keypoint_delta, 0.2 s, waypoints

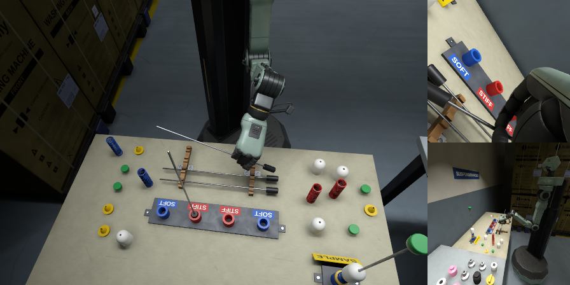R 31 776 448, -37 93 1, -15 -5 -99, 0, tips 22 48 128, 25 63 130, 8 54 76, -14 52 67. Base. Camera 888, -7 83 56, 100 8 0

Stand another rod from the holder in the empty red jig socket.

R508491468465483509466484509t503516491i503485490m500500500r500500500 B500500500
